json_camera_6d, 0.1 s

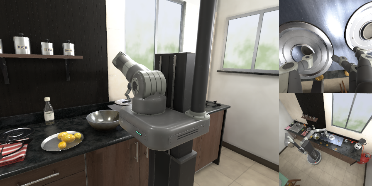R -54 61 1388, 0 98 22, 92 -8 39, 44, tips 0 -38 171, 30 95 176, 0 29 173, -30 95 177. Base. Camera 1346, 1 -98 -21
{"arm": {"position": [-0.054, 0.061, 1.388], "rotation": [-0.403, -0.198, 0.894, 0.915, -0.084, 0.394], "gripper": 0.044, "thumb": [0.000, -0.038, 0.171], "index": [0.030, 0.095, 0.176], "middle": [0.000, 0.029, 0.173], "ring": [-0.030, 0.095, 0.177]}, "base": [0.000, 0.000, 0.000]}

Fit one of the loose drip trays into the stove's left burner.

{"arm": {"position": [-0.050, 0.061, 1.390], "rotation": [-0.403, -0.198, 0.894, 0.915, -0.084, 0.394], "gripper": 0.029, "thumb": [0.000, -0.017, 0.164], "index": [0.030, 0.096, 0.176], "middle": [0.000, 0.001, 0.160], "ring": [-0.030, 0.095, 0.177]}, "base": [0.000, 0.000, 0.000]}
